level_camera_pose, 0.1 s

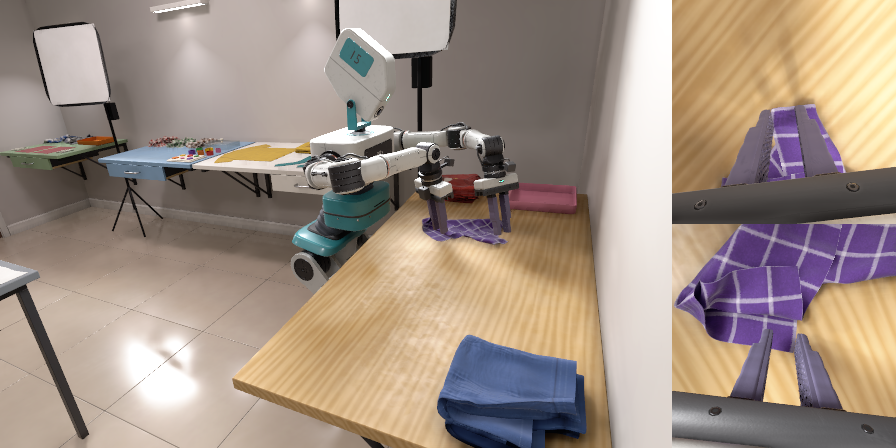R 294 545 1235, 18 98 9, 43 0 -90, 26. L 473 545 1180, 10 96 -26, -94 0 -35, 26. Base. Camera 1369, -3 38 92, 100 8 0
R574636559518598509543500410026 L618636545510596474406500465026 B500500500

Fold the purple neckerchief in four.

R574640559519598509543500410026 L618640544510596474406500465026
